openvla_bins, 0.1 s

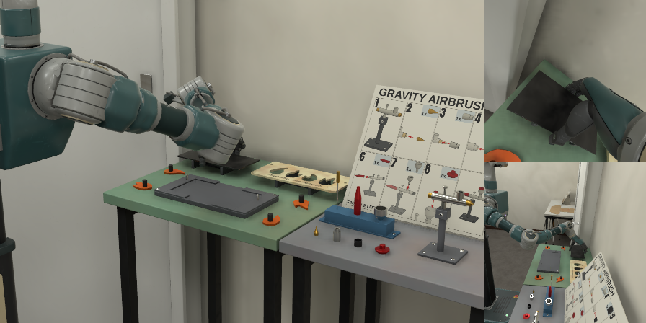R -69 -12 2168, 0 95 31, 58 -25 78, 96, tips 15 -13 122, 21 106 124, 4 102 125, -12 104 121, -28 111 98. Base. Camera 683, 0 -95 -31

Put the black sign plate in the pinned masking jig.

128 128 128 128 128 128 255 129 132 129 128 128 128 128 128 128 128 128 128 128 128 128 128 128 128
